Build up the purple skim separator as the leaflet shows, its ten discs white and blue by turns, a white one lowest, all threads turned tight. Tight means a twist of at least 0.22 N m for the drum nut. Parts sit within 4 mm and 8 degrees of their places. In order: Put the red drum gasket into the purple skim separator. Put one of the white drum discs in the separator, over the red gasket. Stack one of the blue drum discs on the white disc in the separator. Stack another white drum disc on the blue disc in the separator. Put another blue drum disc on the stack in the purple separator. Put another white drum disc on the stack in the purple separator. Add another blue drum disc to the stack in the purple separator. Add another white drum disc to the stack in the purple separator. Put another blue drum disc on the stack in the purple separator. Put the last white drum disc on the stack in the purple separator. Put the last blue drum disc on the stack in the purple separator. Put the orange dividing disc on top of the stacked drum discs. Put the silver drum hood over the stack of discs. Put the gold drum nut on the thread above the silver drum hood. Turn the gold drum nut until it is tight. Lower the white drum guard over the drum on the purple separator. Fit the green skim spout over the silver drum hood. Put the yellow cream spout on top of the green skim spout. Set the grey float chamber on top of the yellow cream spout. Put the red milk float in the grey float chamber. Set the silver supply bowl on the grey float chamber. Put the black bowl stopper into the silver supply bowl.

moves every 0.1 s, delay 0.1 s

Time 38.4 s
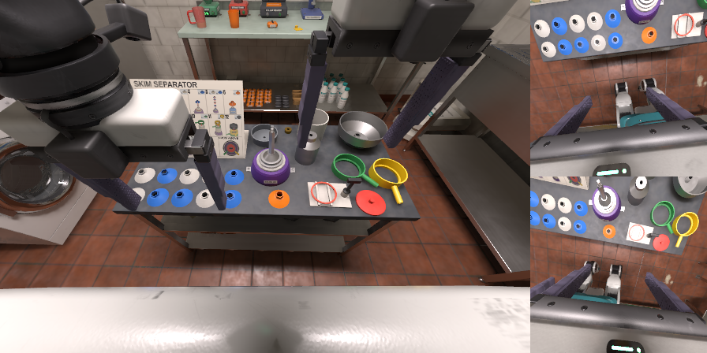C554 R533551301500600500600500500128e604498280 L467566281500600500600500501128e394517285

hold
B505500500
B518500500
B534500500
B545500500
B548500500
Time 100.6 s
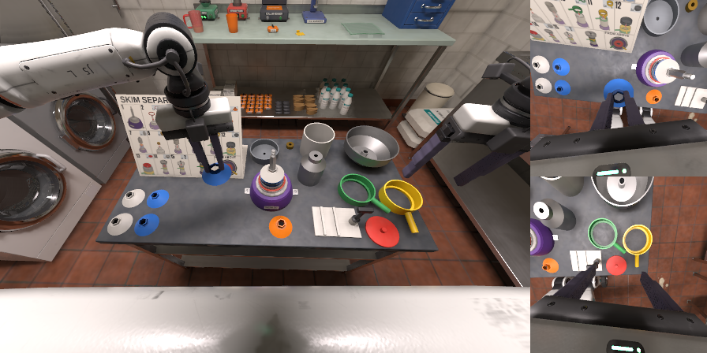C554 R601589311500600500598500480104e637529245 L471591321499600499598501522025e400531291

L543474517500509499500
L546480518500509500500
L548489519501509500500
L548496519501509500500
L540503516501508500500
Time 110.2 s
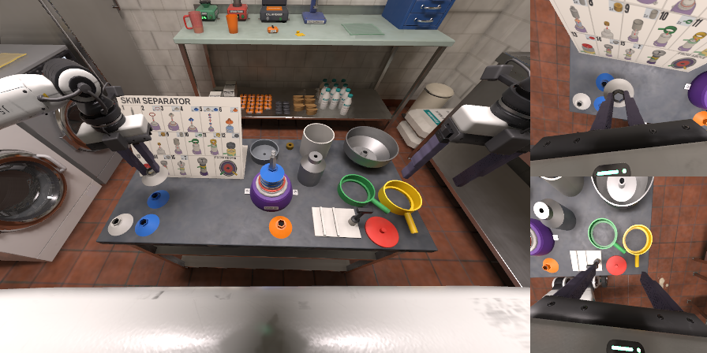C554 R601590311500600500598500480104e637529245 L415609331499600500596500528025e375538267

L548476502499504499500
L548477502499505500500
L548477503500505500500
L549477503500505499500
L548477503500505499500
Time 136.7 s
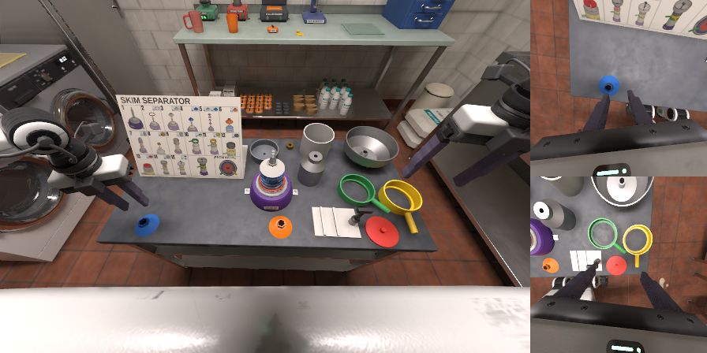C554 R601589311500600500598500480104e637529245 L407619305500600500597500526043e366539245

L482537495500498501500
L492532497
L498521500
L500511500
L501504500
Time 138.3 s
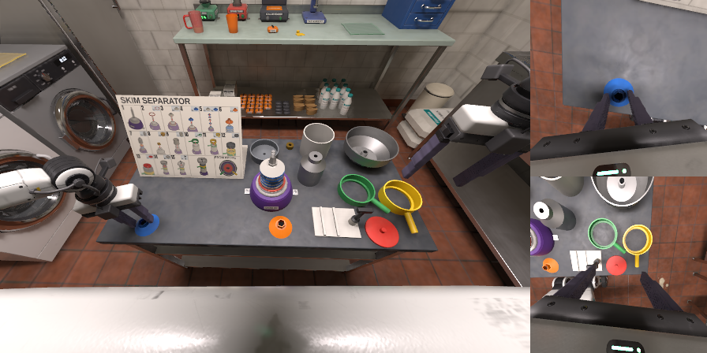C554 R601590311500600500598500480104e637529245 L400643303500600500596500528043e366543245

L500501500
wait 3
L500500500500500500494
hold
hold
L500494500
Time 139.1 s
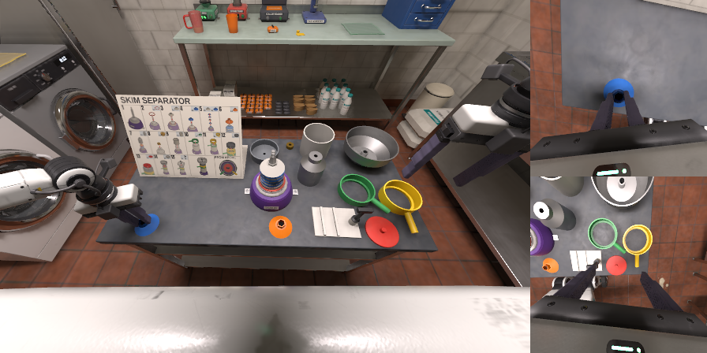C554 R601589311500600500598500480104e637529245 L400643303500600500596500528025e366543245

L501485500
L504471501
L509461503
L520458506499501500500
L530461509499503500500
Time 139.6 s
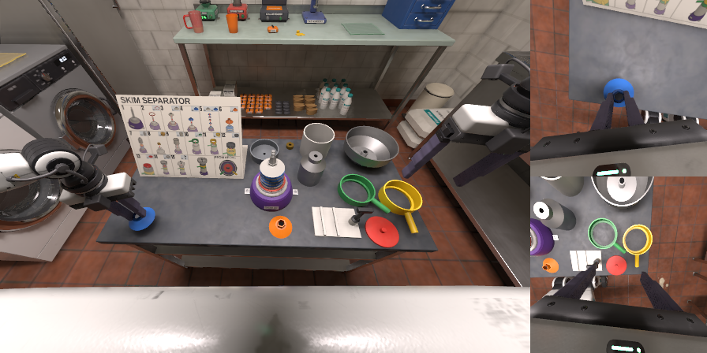C554 R601589311500600500598500480104e637529245 L403631304500600501596500528025e366540243

L537467511500504500500
L542473513500503500500
L544475513500503500500e514495537
L544475513500504499500
L543474514500504499500
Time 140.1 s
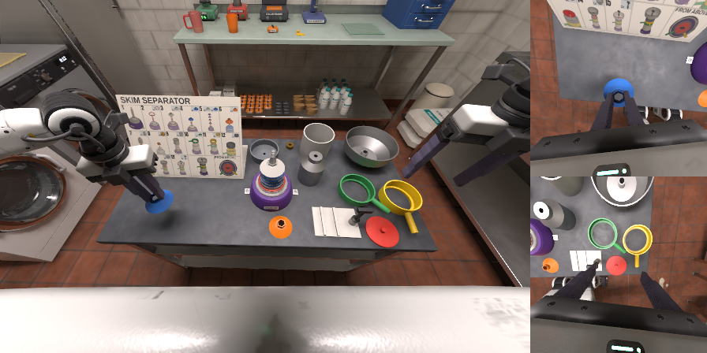C554 R601589311500600500598500480104e637529245 L426612311499600500598501522025e370539257

L543475514500504500500
L544475513500504500500
L544475513500504499500
L544475513500504499500
L544474514500504500500
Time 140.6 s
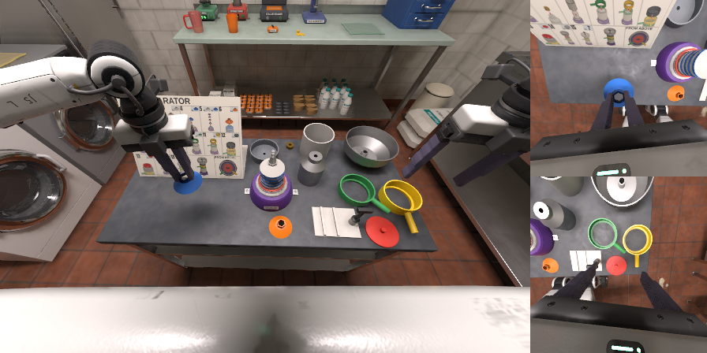C554 R601589311500600500598500480104e637529245 L450598318500600500599500514025e384535278

L544475513500503500500e535485528
L544475513500503499500e537484525
L544477514501504499500
L545480514501504500500
L547485514500504500500
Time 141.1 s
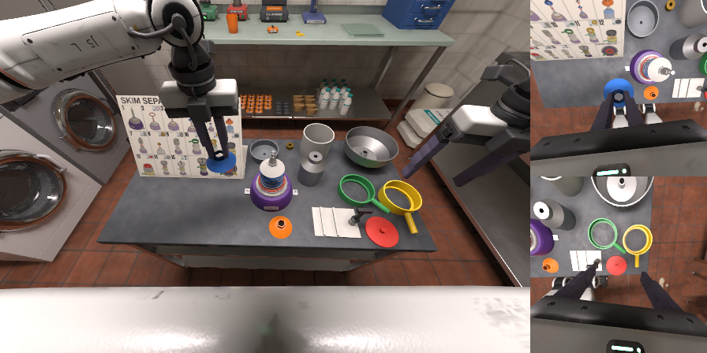C554 R601590311500600500598500480104e637529245 L472585325500600500600500508025e405528294

L549490515500504499500
L549496515501504499500
L548501515501504500500
L539505513501503500500
L528507510501502499500
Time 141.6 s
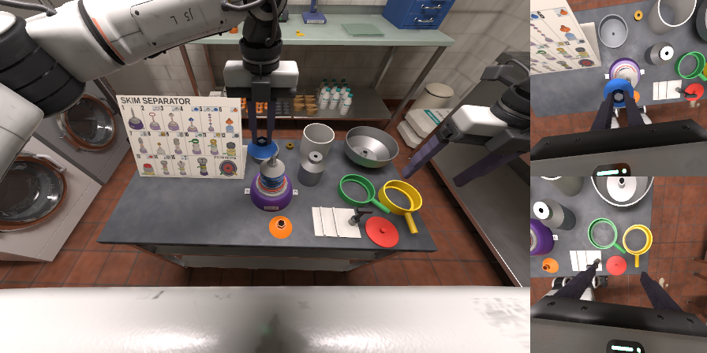C554 R601590311500600500598500480104e637529245 L501581334499600499600501499025e432525302

L514508505501501499500
L504507502
L500504501
hold
L500500500
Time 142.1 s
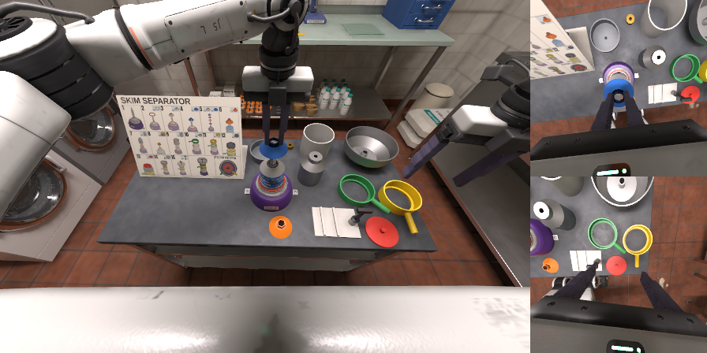C554 R601590311500600500598500480104e637529245 L507584336500600500600500498025e440526303

hold
L500501500
L500505500
L500512500
L500522500
L500530500
L499527500
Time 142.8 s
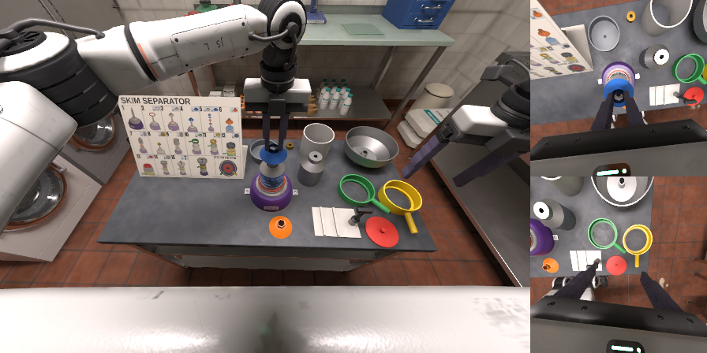C554 R601590311500600500598500480104e637529245 L507590336500600500600500498025e440529303

L500520500
L500517500
L500516500
L500511500
L500507500500501500511
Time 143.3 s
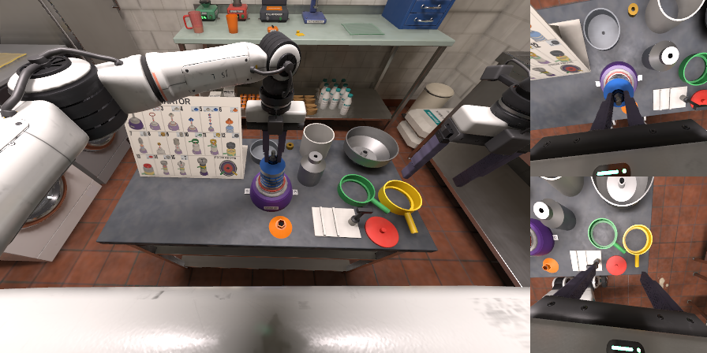C554 R601590311500600500598500480104e637529245 L507602336500600500600500498025e439535303

hold
L500501500
hold
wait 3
L500494500
L500488500
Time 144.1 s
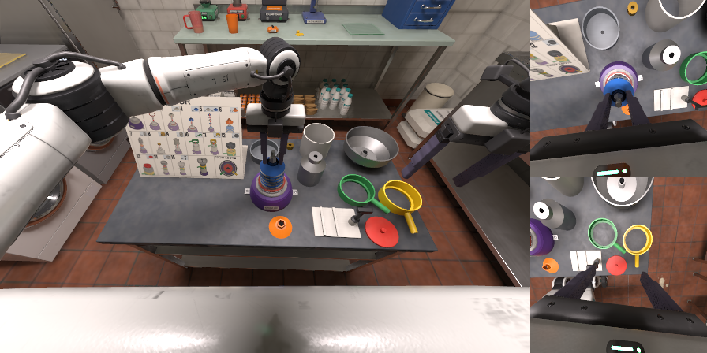C554 R601590311500600500598500480104e637529245 L507604336500600500600500497036e439536303

L500480500
L500477498500499500500
L502487492
L504502483500498500506
L506514472500496500500
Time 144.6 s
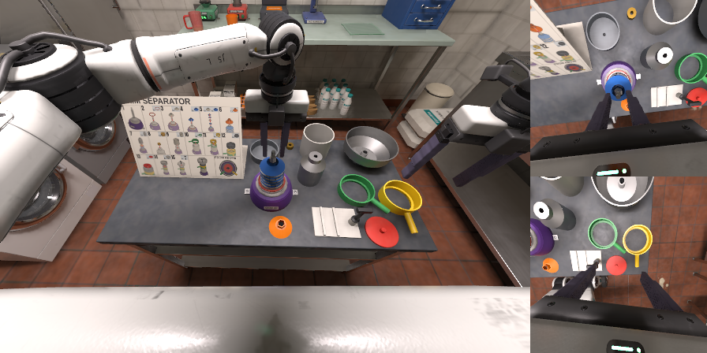C554 R601590311500600500598500480104e637529245 L507595334500600500600500498036e439531303

L508521464500495500500
L509526460500495500500
L509529460499494500500
L507533462499494500500
L507535466500495499500
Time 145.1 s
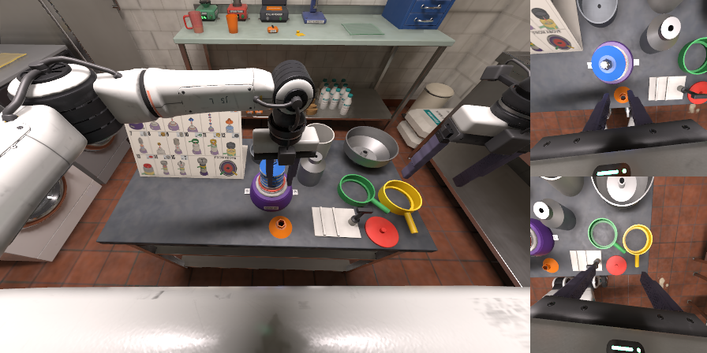C554 R601590311500600500598500480104e637529245 L511607315499600500600500508042e437537303

L506540474500497500500
L504543481499498500500
L502539489
L501531495
L501519499
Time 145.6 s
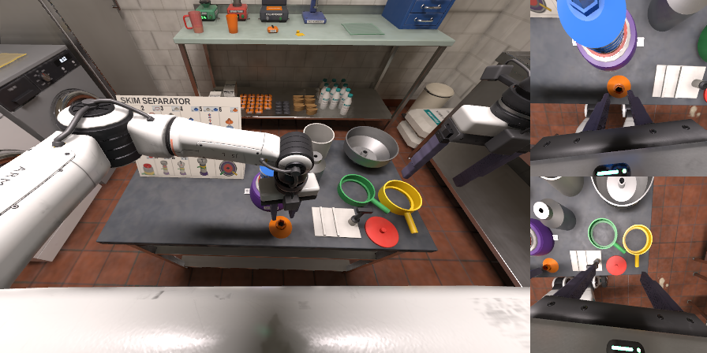C554 R601590311500600500598500480104e637529245 L514629302500600500599500514042e440549302

L500509500
L500504500
L500501500500499500500
hold
hold
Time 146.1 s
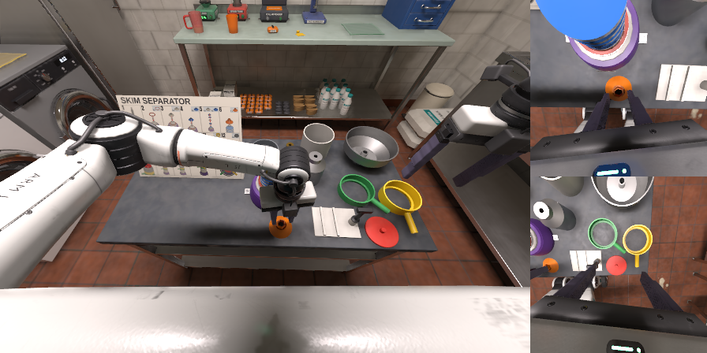C554 R601590311500600500598500480104e637529245 L514634302500600500599500514042e441552301

L500506501
L500513501
L499517500
L500518499500499500500
L500513500
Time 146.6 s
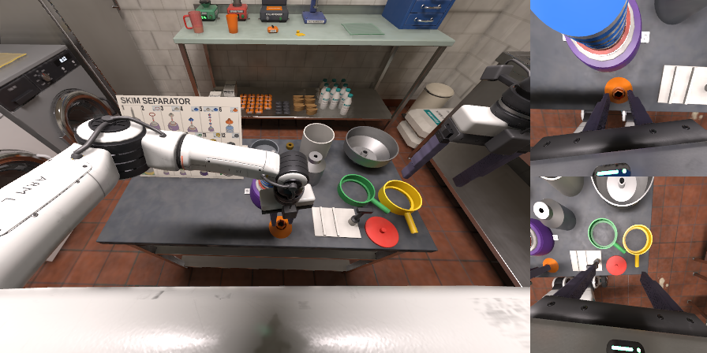C554 R601590311500600500598500480104e637529245 L514639302500600500599500515042e441555301

L500507500501500500478
L500503500
L500502500
hold
hold
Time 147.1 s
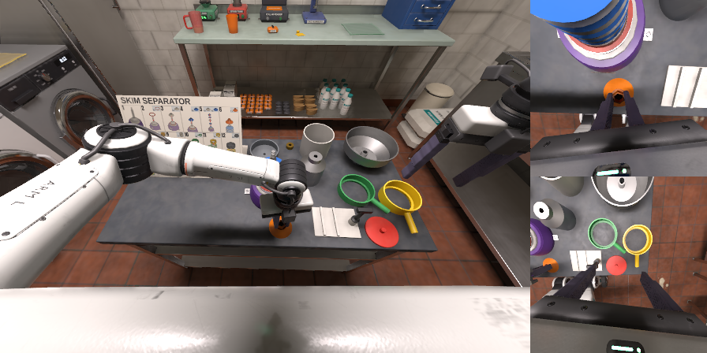C554 R601590311500600500598500480104e637529245 L514643302500600501599500515025e442557300

hold
L500501500500500500494
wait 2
L500494500
L500486500
L499471502
L499458504499500500500
L499451507499501500500
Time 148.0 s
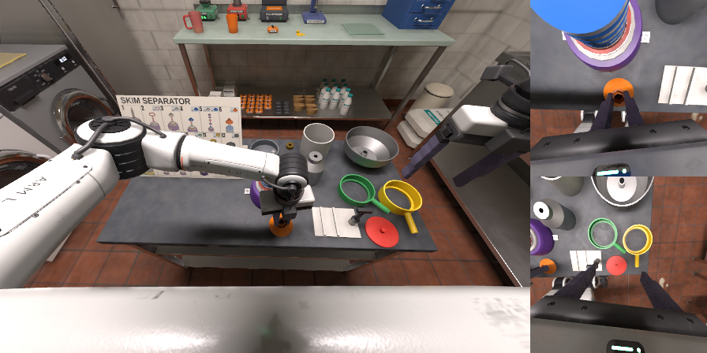C554 R601590311500600500598500480104e637529245 L514639302500600501599500515025e441553301

L498449510500503500500
L497449514500503500500
L496451517500503501500
L496451518500504501500
L496451519500504500500
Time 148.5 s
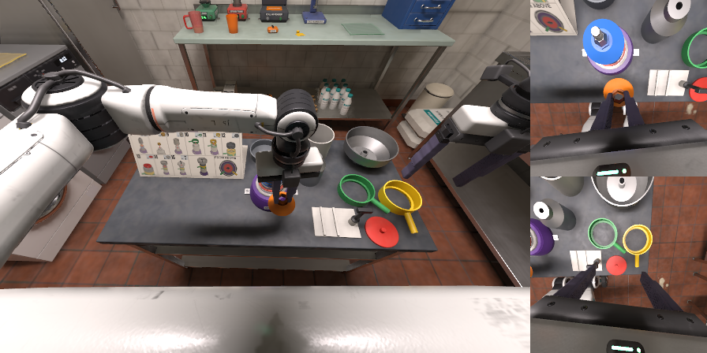C554 R601590311500600500598500480104e637529245 L513608309500600500599500511025e438538303

L496452520500504500500
L495453522500504500500
L494459529500504500500
L493468536500504501500
L492482538500504501500
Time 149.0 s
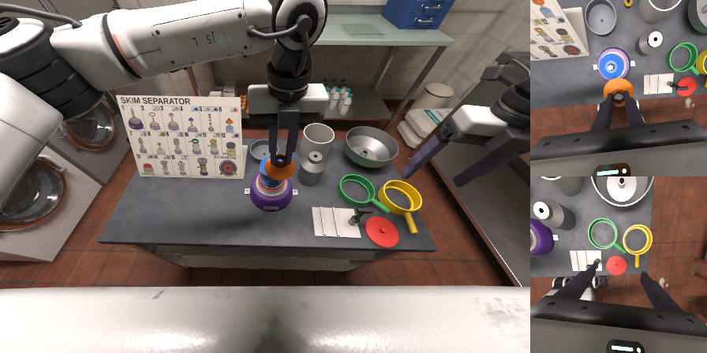C554 R601590311500600500598500480104e637529245 L510582321501600500600499503025e437525303

L493495534501503500500
L495509523501502500500
L498518510
L500516503
L500509500
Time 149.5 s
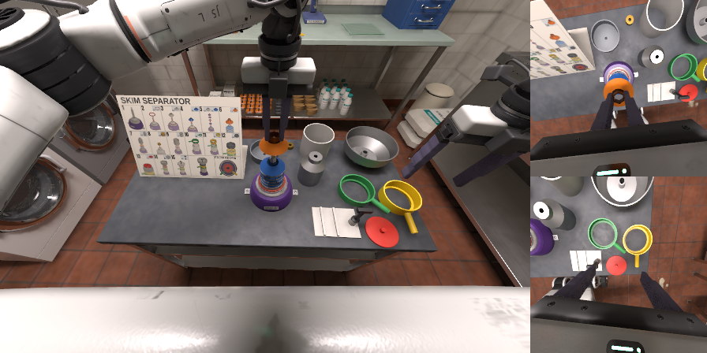C554 R601590311500600500598500480104e637529245 L507581336500600499600500498025e441525303

L500504500
hold
hold
hold
L500507499
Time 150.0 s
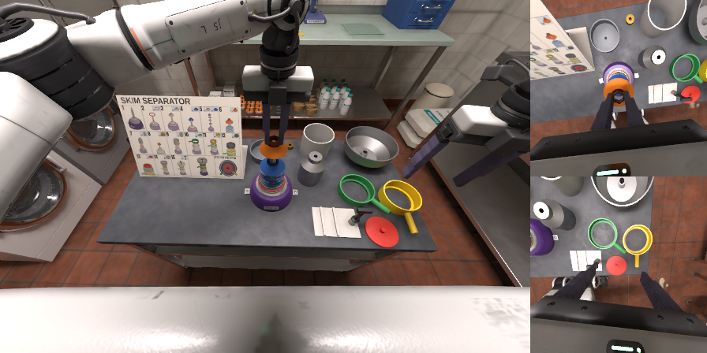C554 R601590311500600500598500480104e637529245 L507584336500600500600500498025e440526303

L500515499
L499525500
L500531500
L500528500501500500500
L500520500
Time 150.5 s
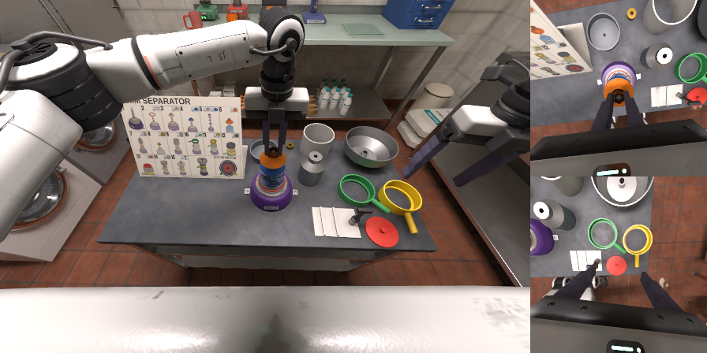C554 R601590311500600500598500480104e637529245 L507596336500600500600500498025e440531303

L500513500
L500508500500500500511
L500504500
L500502500
hold
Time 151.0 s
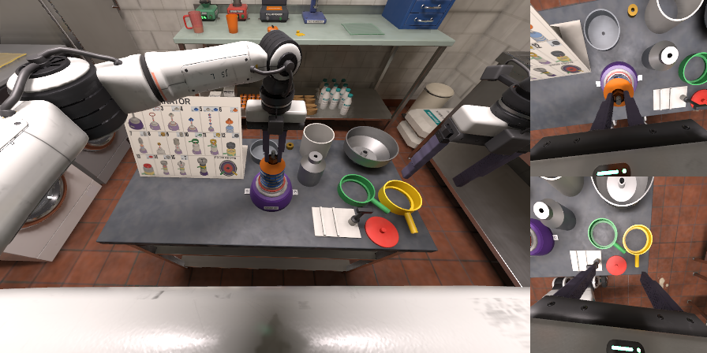C554 R601590311500600500598500480104e637529245 L507601336500600501600500498030e439535303

hold
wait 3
L500493500
L499485500
L495475500
L487469499
